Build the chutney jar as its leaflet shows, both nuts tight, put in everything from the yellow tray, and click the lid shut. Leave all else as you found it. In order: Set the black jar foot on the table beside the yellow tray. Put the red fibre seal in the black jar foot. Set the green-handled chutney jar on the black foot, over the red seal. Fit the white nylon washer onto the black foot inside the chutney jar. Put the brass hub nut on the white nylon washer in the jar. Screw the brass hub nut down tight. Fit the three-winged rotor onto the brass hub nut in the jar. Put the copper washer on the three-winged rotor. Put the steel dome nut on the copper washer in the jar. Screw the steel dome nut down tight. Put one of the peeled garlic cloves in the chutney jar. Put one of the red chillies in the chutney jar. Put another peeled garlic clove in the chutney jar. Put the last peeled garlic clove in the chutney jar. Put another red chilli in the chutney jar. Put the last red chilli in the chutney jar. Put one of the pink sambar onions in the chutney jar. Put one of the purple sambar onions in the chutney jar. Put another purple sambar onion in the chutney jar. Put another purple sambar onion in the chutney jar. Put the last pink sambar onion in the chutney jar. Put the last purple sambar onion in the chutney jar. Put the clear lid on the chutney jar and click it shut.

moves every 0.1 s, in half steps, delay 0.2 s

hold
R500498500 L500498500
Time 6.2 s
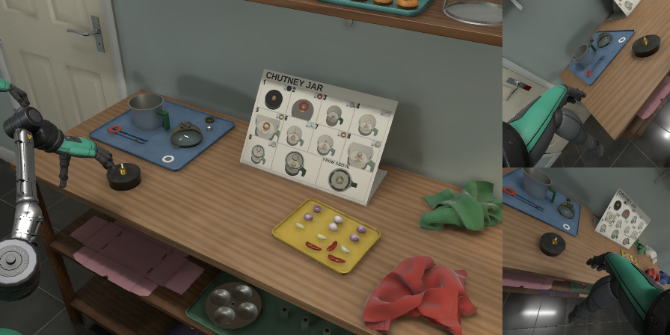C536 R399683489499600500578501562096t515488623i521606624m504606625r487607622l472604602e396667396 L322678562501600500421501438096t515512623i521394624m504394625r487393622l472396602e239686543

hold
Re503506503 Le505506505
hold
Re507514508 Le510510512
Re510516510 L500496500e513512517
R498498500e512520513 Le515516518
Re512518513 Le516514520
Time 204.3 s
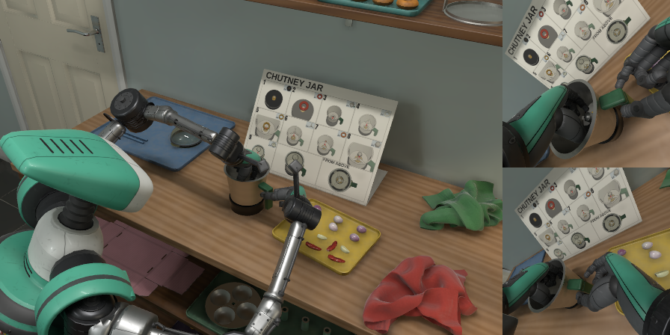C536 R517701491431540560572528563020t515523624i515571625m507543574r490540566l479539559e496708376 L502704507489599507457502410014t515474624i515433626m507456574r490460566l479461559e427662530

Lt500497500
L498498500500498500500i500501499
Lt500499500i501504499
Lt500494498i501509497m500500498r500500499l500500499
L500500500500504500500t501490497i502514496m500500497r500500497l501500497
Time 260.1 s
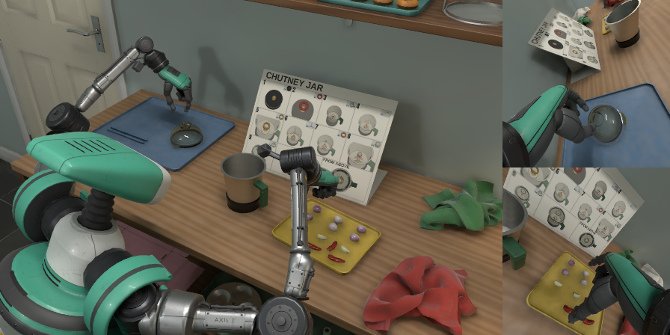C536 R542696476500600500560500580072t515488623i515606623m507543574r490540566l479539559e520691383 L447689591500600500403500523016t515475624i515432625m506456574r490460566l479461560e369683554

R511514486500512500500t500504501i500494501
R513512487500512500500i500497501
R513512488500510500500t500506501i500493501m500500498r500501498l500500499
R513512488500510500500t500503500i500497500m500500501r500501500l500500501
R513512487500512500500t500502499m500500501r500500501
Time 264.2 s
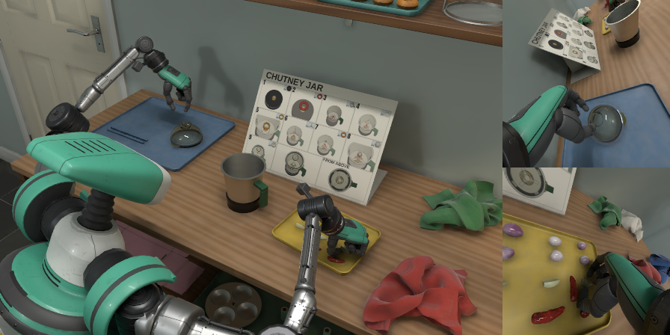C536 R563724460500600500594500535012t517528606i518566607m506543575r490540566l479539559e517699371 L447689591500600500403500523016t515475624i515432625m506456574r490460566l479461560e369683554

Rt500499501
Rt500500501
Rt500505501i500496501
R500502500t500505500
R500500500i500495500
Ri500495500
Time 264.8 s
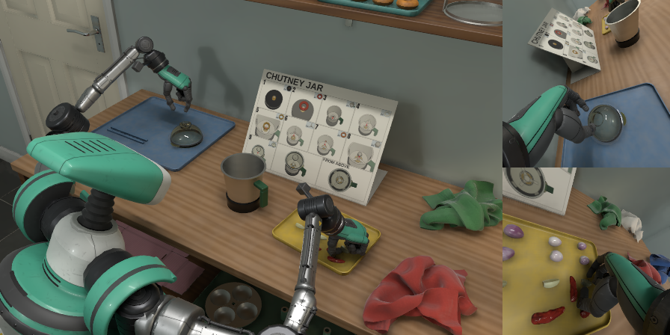C536 R563724460500600500594500535007t517531607i518563608m506543575r490540566l479539559e517699372 L447689591500600500403500523016t515475624i515432625m506456574r490460566l479461560e369683554

Rt500501500i500495500
Rt500502500i500495500
Rt500499500i500499500
Rt500501499i500499499m500500499r500500499
Rt501504498i501497498m500500497r500500497l500500498
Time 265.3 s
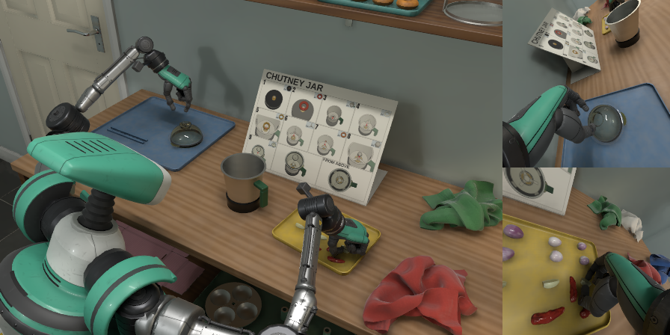C536 R563724460500600500594500535003t517533607i518558608m506543575r490540566l479539559e517699372 L447689591500600500403500523016t515475624i515432625m506456574r490460566l479461560e369683554

Rt501506497i501495497
Rm500500497r500500497l501500497
R498486500t501505498i501494498m500500497r500500497
R498466500t500505498m500500497r500500497l501501498
R490438506500498500500m500500497r500500497l500500498
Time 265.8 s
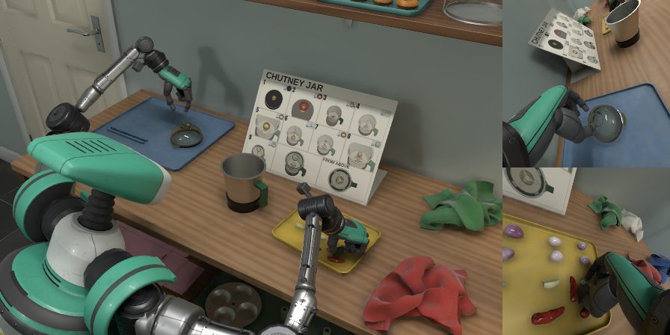C536 R563723460500600500594500535001t518534605i519557607m506543570r490540562l479539556e517699372 L447689591500600500403500523016t515475624i515432625m506456574r490460566l479461560e369683554

R478416518500494500500t500506498i501494497m500500497r500500497l500500498
R455416535500490500500t500505498m500500497l500500498
R431430554500484500500t500503499i500496498m500500497r500501498l500501498e511472545
R414446567500480500500t500502500i500497499m500501498l500501499e509470551
R406458574500476500500m500501500r499502500l500501500e508472557
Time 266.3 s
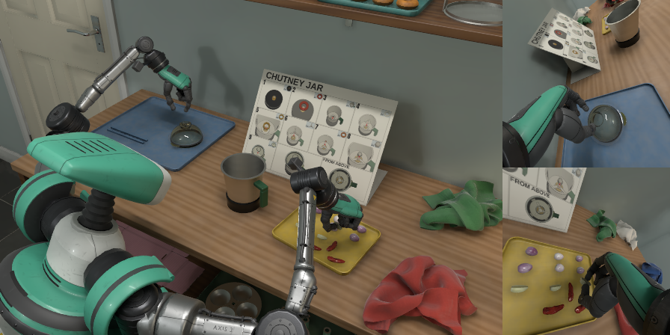C536 R554704468500600500591500542001t518534606i518557608m507544565r491540558l479540553e519693380 L447689591500600500403500523016t515475624i515432625m506456574r490460566l479461560e369683554

R404464575500476500500t500503499i501496498
R405466578500476500500t500504498
R405466578500476502500
R404464575500476502500t500505498i501495497m500500499r500501499l500501499
R404464575500476500500t500503499i500497498e487466577
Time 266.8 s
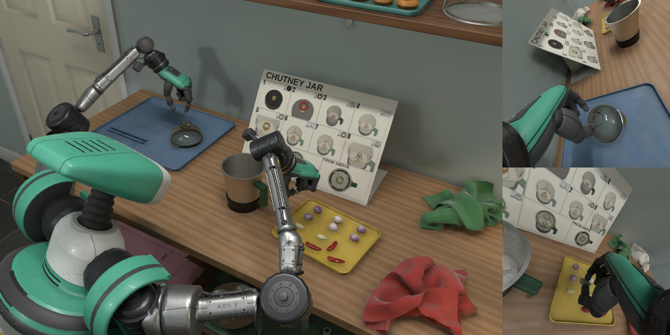C536 R528694488500600500579500561002t518534606i519557608m507544565r490542558l479541553e520686399 L447689591499600500403500523016t515475624i515432625m506456574r490460566l479461560e369683554

R404464575502476500500m500500501r500500501l500500501e481464578
R406470574502476500500e477472575
R411478569500478500500i501495498m500500501e474476572
R434498551500484500500t500504498i501495497m500500499r500500499l500500499
R468530526502492500500t500505498i501494497m500500498r500501498
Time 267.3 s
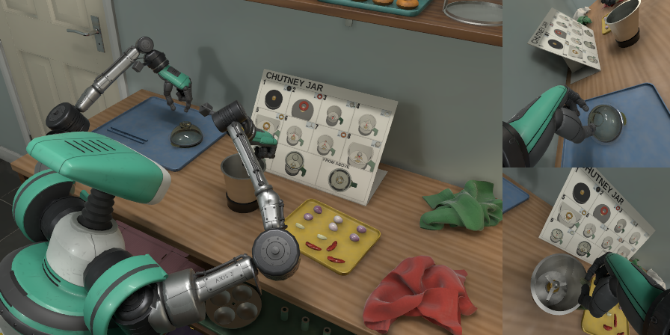C536 R502686508501600499564500577002t517534606i518557608m507544566r490542559l478541553e515678420 L447689591500600500403500523016t515475624i515432625m506456574r490460566l479461560e369682554

R492534508r500501498l500501498
Rt501503499i501496498
Ri501497498m500500501l501500500
Rt500502499r500499501l501499501
Rm500500502r500499502l501499502
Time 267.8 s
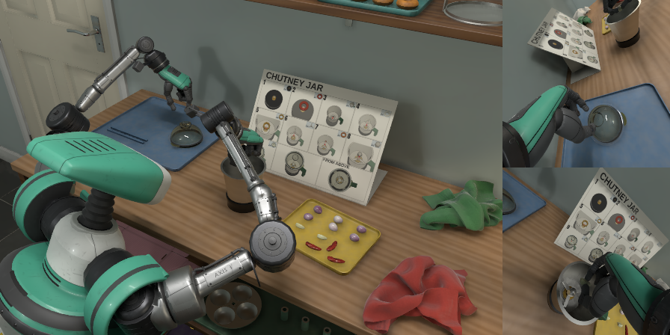C536 R498691512500600500561500579002t518534606i519557608m507544564r490543557l478542552e515680422 L447689591500600500403500523016t515475624i515432625m506456574r490460566l479461560e369682554

R500514498
R501534496
R503546497t500501499i500498499
R503550497t500499500i500501500m500500499r500500499l500500499
R500536498
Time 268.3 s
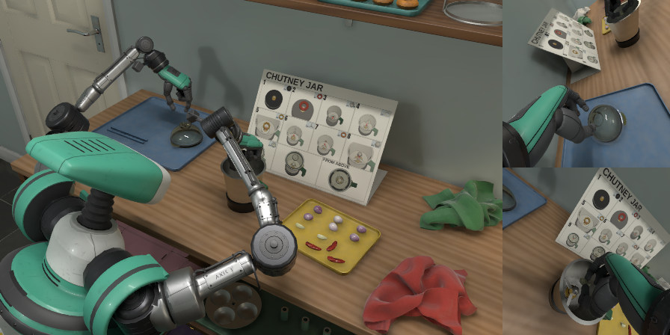C536 R498697512500600500561500579002t518534606i519557608m507544566r490542559l479541553e516684421 L447689591500600500403500523016t515475624i515432625m506456574r490460566l479461560e369683554

Rt500498500i500502500
R500500500t500497501i500502500
Rt500496500i500503500
R500486500t500499500i499504500m500499503r500500502l500500502
R500462498m500499505r500500503l501498503e493474503
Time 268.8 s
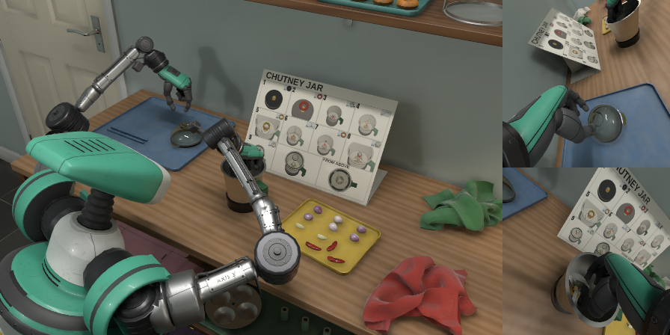C536 R498702511500600500561500579007t518530607i519560608m507544565r490542558l478541552e517686420 L447689591500600500403500523016t515475624i515432625m506456574r490460566l479461560e369682554

R516440485500510500500
R536430465500526500500m500500504r500500502l501499502
R559450443500542500500m500500504r500500502l500500502e499466469
R577488429500556500500l500500502e505468442
R585512422500562500500t500499500i500501500r500500502l500500502e501466429
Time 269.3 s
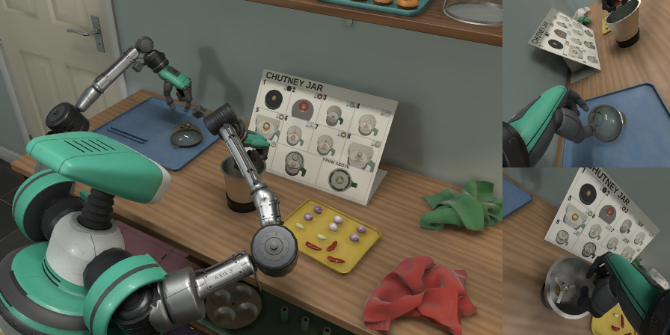C536 R506688505500600500575500567008t518530607i518563608m507543572r490542562l479539556e516678416 L447689591500600500403500523016t515475624i515432625m506456574r490460566l479461560e369682554

R585520422500564500500t500500499i500500499m500500501r500500502l500500502e497466430
R584522424500564502500t500499500i500501500e496478444
R584518426498564500500r500499501l500500501e498490454
R582518424498564500500i500501500r500499501e499498465
R582520424498562500500e497494467
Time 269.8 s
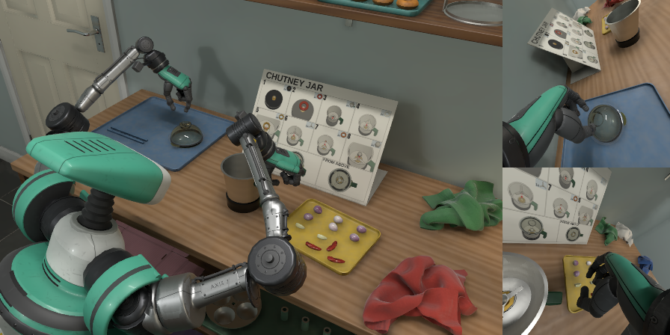C536 R529693484500600500599500513009t518530606i518564608m507543574r490541565l478539559e516672399 L447689591500600500403500523016t515475624i515432625m506456574r490460566l479461560e369683554

R582528426498560500500t500499500r500499501e497496469
R581540430498558500500e503510478
R566560443498548500500e509528479
R543578460500530500500e510532482
R523580478500516498500e509530486
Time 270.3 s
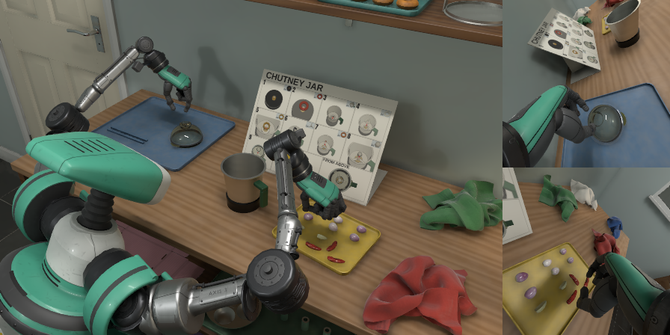C536 R550703465500600500592500460010t518529606i518565608m507543574r490540566l478539559e517674392 L447689591500600500403500523016t515475624i515432625m506456574r490460566l479461560e369683554

R508564492
R500540500
R498518500
hold
hold
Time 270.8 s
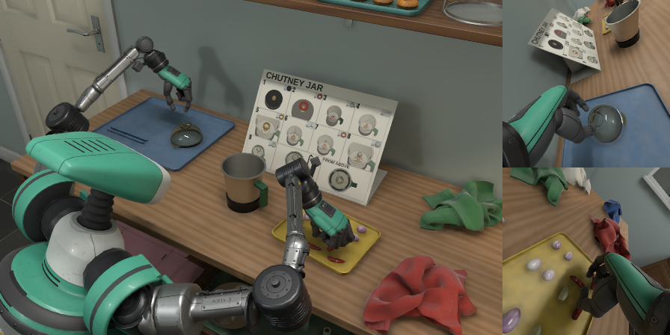C536 R553718462500600500589500454010t518529607i518565608m507543574r490540566l478539559e518680389 L447689591500600500403500523016t515475624i515432625m506456574r490460566l479461560e369683554

R500498500
hold
R502502500
R508512502
R514522503t500503500i500497500
R512528503t500505500i500495500
R504528501
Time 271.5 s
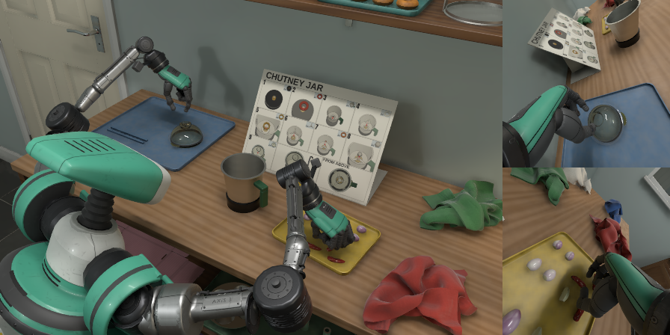C536 R554719462500600500589500454010t518529607i518565608m507543574r490540566l478539559e518680389 L447689591500600500403500523016t515475624i515432625m506456574r490460566l479461560e369683554

R500516500t500503500i501495500
Rt500497500i501495500
Ri501495500
Rt500499499i500500499
Rt500504499i500499499m500500499r500501499l500500499
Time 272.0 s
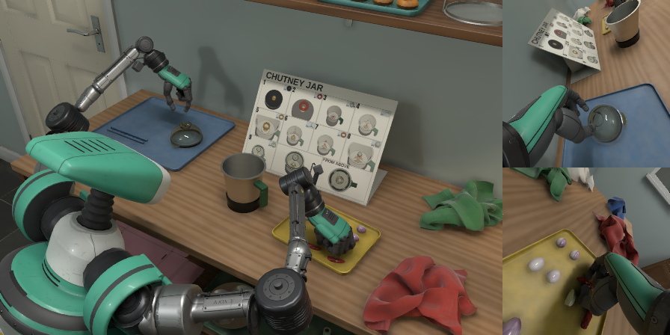C536 R556724462501600501589500454004t518532607i519557608m507543574r490540566l478539559e519682389 L447689591500600500403500523016t515475624i515432625m506456574r490460566l479461560e369683554

Rt500507498i500496498m500500497r500500497l501500497
Rt500505499i500497499
Rm500500497r500500497l501501497
R500496500m500500497r500500497
R500480500m500500497
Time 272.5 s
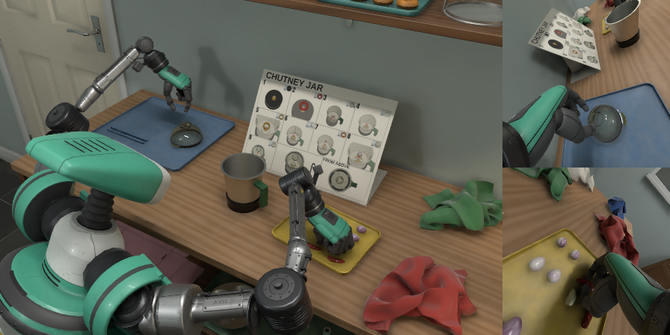C536 R556724462500600500589500454001t517534606i519556607m507543571r490540563l479539556e519682389 L447689591500600500403500523016t515475624i515432625m506456574r490460566l479461560e369683554

R495456503500498500500i501496499r500501498l500501499
R483430513500492500500t501504498m500501498l500501499e492468510
R465418527500484500500
R442426549498474500500t501506497i501495498m500501498r499501498l500501498
R427442564500464500500t501507497i501494498m500500497r499501497
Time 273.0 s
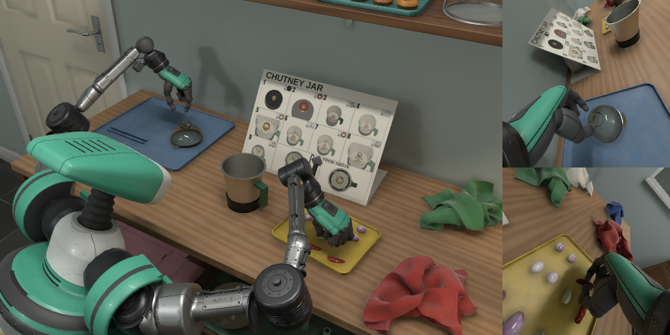C536 R554716464500600500590500456001t517534606i519556607m507544567r490541560l479541554e518679391 L447689591500600500403500523016t515475624i515432625m506456574r490460566l479461560e369683554

R417450570500460500500e488466536
R415452571500458500500
R414452573500458500500m500501499r500501498l500500499
R414454573500458502500
R417452572500458502500e479472549
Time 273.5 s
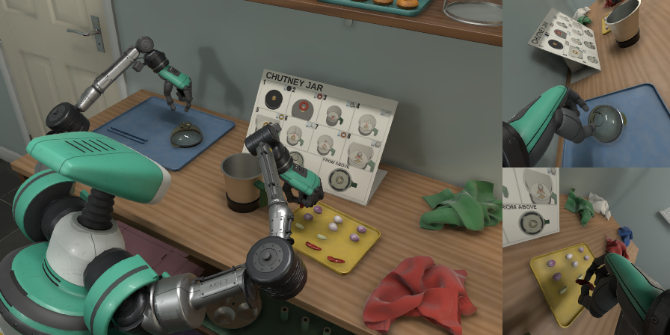C536 R535699480501600500599499487001t518534607i520555607m507544564r490542557l478542552e515670400 L447689591500600500403500523016t515475624i515432625m506456574r490460566l479461560e369682554

R415452571502456500500e475470548
R415452571502456500500e474474552
R417458570502460500500e472476553
R425484563502464500500
R439512552502470500500
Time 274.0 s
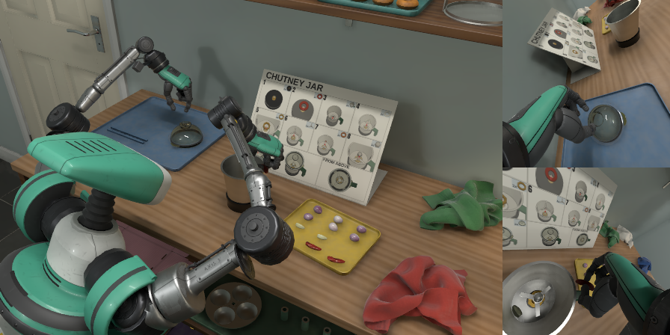C536 R509685502500600499595500531001t518534607i520555607m507545563r490543556l478542551e508661417 L447689591500600500403500523016t515475624i515432625m506456574r490460566l479461560e369682554

R466532532502482500500
R490538510
R500524500
R500508498
hold
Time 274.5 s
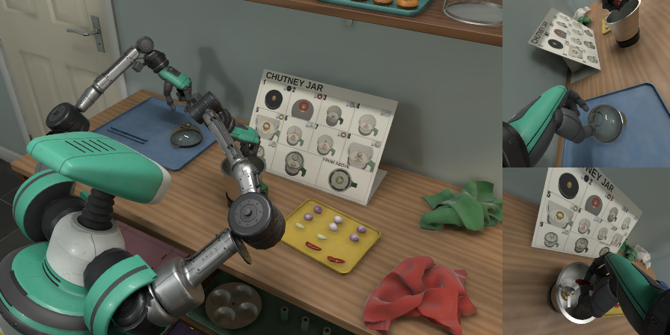C536 R499690512500600500588500548001t518534607i520555607m507545563r490543556l478542551e508664422 L447689591500600500403500523016t515475624i515432625m506456574r490460566l479461560e369683554

hold
R500520498
R500542498t501506497i500496498
R502550498t500502499i500499499e511516494
R500546498t500499500i500501500e510512492
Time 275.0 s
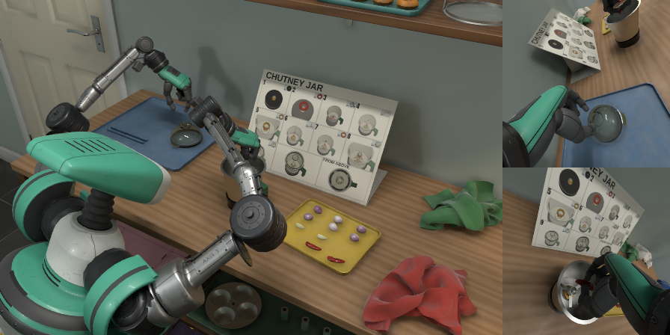C536 R499694512500600500588500548001t518534607i520555607m507545563r490543556l478542551e509666422 L447689591500600500403500523016t515475624i515432625m506456574r490460566l479461560e369683554

R500528498t500498500i500501500
Rt500498500i500502500
Rt500497500i500503500
R500494498i499506500m500499504r500500503l500499501
R500476498t500500499m500500506r500499504l501497503
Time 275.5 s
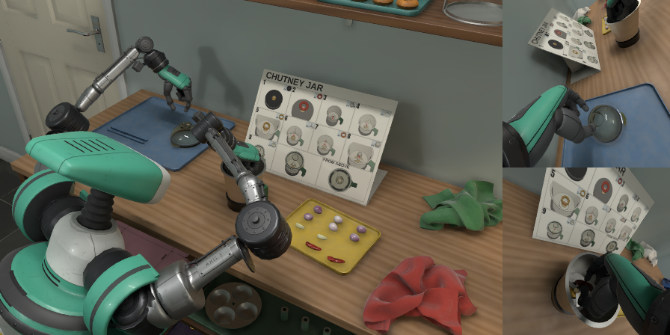C536 R499702511500600500588500548004t518532607i519556607m507545563r490543556l478542551e510668421 L447689591500600500403500523016t515475624i515432625m506456574r490460566l479461560e369682554

R503454495500498500500m500500506r500498507l501498505
R523438480500488500500m500499505
R547438463500476500500t500499500i499502500m500499504r500499505l500500502
R572470442500462500500t500499500m499499503r500500502l500500502e531522415
R592506426500452500500t500499500i499502500m499500502r500500502e538546390
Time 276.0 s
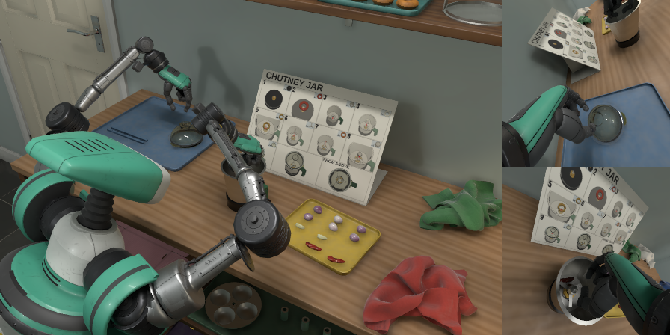C536 R503691509500600500585500553007t518531606i518562607m507544571r490540563l479539556e511666415 L447689591500600500403500523016t515475624i515432625m506456574r490460566l479461560e369682554

R599526421500448500500l500500502e533560386
R599530421500446500500t500499500i500501500m500500501
R597530421500446500500i500501500l501500502
R599530421500446498500t500498500i500502500
R596534425498448498500
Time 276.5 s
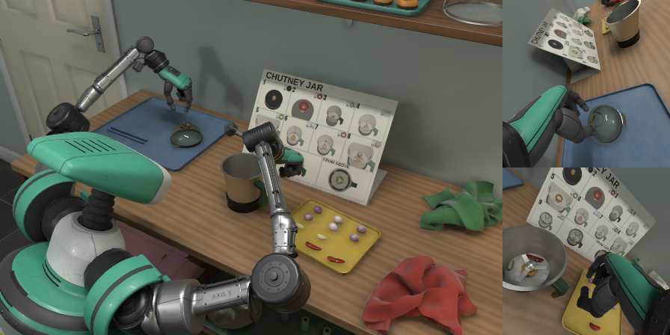C536 R525694491500600500557500582009t518530606i518564608m506544574r490540566l478539559e518678392 L447689591500600500403500523016t515475624i515432625m506456574r490460566l479461560e369683554

R589542429498452500500e495532456
R569560446500464500500
R547572463500476498500
R522570482500486500500
R508554493
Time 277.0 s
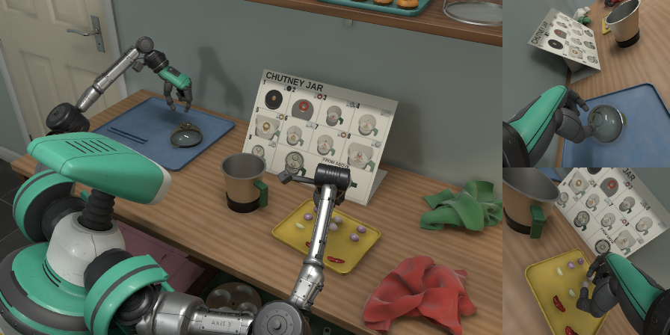C536 R550708471500600500514500599012t518528606i518566608m506543574r490540566l479539560e518692375 L447689591500600500403500523016t515475624i515432625m506456574r490460566l479461560e369683554

R500530498
hold
hold
hold
hold
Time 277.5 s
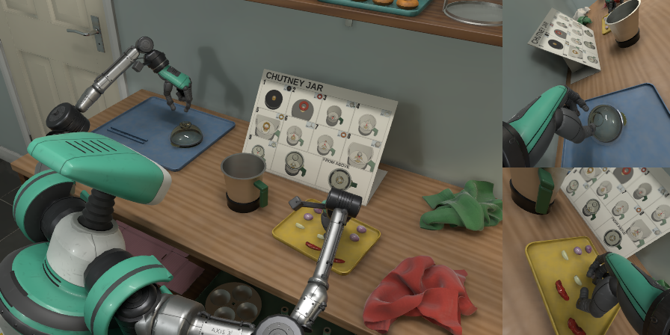C536 R552717470500600500510500600012t518528606i518566608m506543574r490540566l479539560e517694374 L447689591500600500403500523016t515475624i515432625m506456574r490460566l479461560e369683554

R492512508
R487526513t500503500i500497500
R490534510t500505500i500495500
R497530503
R500518500i501495500
Ri501495500
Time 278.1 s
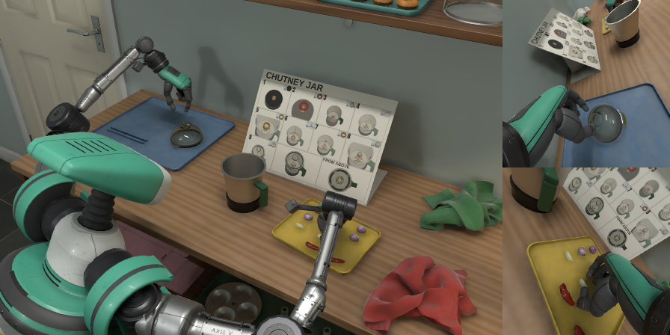C536 R550723472500600500510500600007t518531606i518563608m506543574r490540566l479539560e517696373 L447689591500600500403500523016t515475624i515432625m506456574r490460566l479461560e369683554

Rt500501500
Ri499500500
Rt500501499i500499499l500500499
Rt501503498i501497498m500500497r500500497l500500497
Rt501504498i501495498
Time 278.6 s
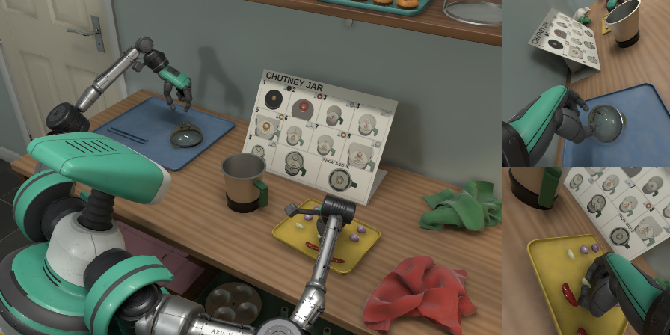C536 R550724472500600500510500600004t517533606i518559608m506543574r490540566l479539560e517696373 L447689591500600500403500523016t515475624i515432625m506456574r490460566l479461560e369683554

Rm500500497r500500497l501500497
R498496500t500505498i500494498m500500497r500500497l501501497
R498478500m500500497
R498456502t500505498m500500497r500500497l500500498
R490428506t501505498i501495498m500500497r500501497l500500498e504472519
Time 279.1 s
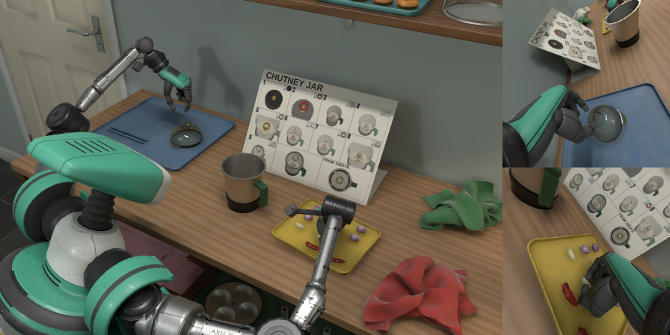C536 R550724472499600500510500600001t518534605i519557607m506543570r490540561l479540555e517696373 L447689591500600500403500523016t515475624i515432625m506456574r490460566l479461560e369683554

R479410514i501494498m500500497l500500498e505464526
R457408529500498498500m500500497r500501498l500501498e506460536
R437424546t500505499i501494497m500500497r500501498
R419438560500496500500
R410452566i501493496m500501499r499501499l500501499
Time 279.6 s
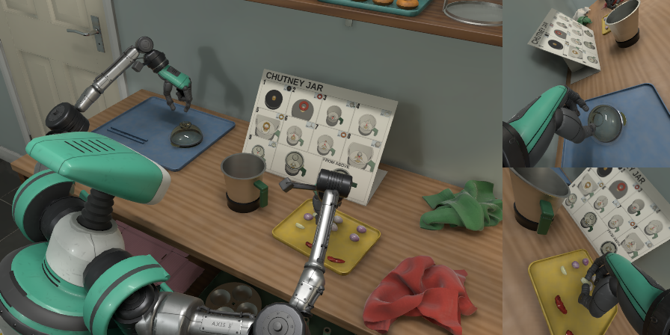C536 R545705475500600500509500600000t518535605i518557608m506544565r490541558l479540552e518690379 L447689591500600500403500523016t515475624i515432625m506456574r490460566l479461560e369683554

R405458569500496500500e502466556
R403462571500496500500e497462563
R402462573500496500500e493462568
R403464571500496500500e489464569
R408470566502496500500e485466568
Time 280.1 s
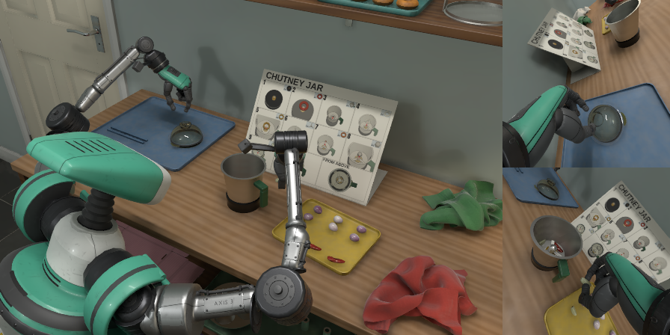C536 R518691495500600500506500600000t518535605i518557608m506544563r490542556l478542551e518678398 L447689591500600500403500523016t515475624i515432625m506456574r490460566l479461560e369683554

R417484560
R448510540502498500500
R478532516
R496528501
hold
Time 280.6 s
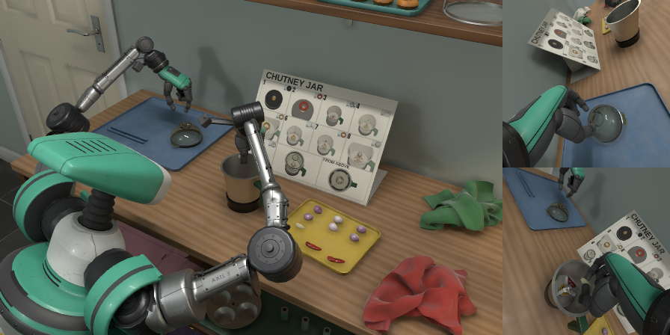C536 R499687510500600500503500600000t518535606i518557608m506544563r490542556l478542551e516673410 L447689591500600500403500523016t515475624i515432625m506456574r490460566l479461560e369683554

hold
hold
R500520500
R500542502t500504499i501494497r500501499
R497552503t500501500i500498499r500501500
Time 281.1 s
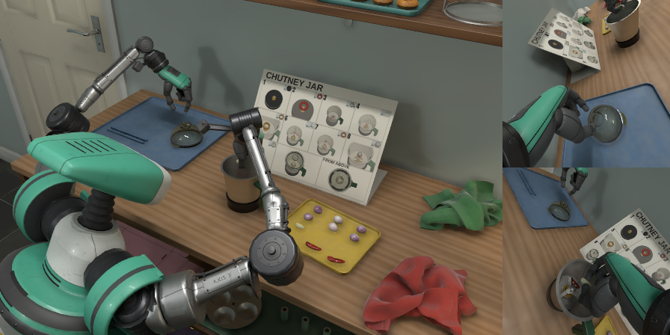C536 R498691510500600500503500600000t518535606i518557608m506544563r490542556l478542551e517676409 L447689591500600500403500523016t515475624i515432625m506456574r490460566l479461560e369683554

R497546503t500499500i500501500r500499500e505514495
R498528502t500499500i500501500r500499500e502502492
Rt500498500i500502499e500500498
Rt501497501i500502499
R500496500t500496500i499503500
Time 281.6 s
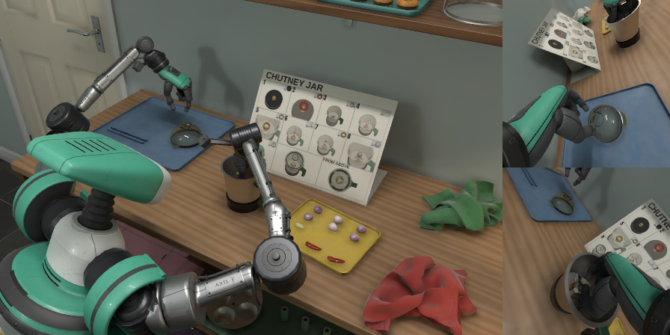C536 R498702511500600500503500600003t517534606i518558609m506544563r490542556l478542551e518679408 L447689591500600500403500523016t515475624i515432625m506456574r490460566l479461560e369682554

R500476500t500499499i499504500m500499503r500499502l500499502
R503458497t500500499m500499505l500499504
R516440485t500501500m500499505
R535434473498498500500t500499501i500502500m500500506r500500504l501499504
R561458454498496500500m500500505l501499504e503498468
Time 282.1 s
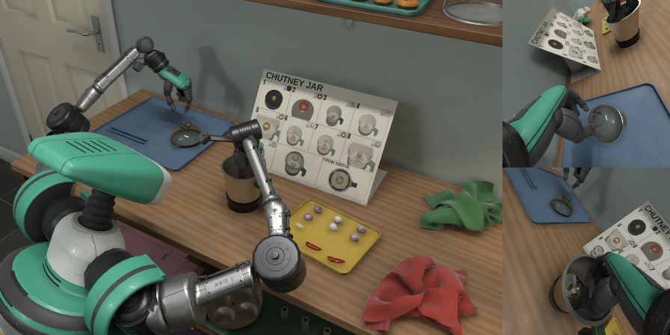C536 R498697511500600500503500600007t518531606i518563608m506543566r490541558l478541553e518678409 L447689591500600500403500523016t515475624i515432625m506456574r490460566l479461560e369683554

R583490438500496500500t500498500i500502500m500500504r500500503l501499503e510516445
R593512430500496500500t500498500r500500502l501499502e512526437
R595520431500494500500t500498500i500502500m500500502r500500502e509530441
R590528436t500498500r500500502l500500501e505528448
R583536440498496500500r500500502l500500501e502530451
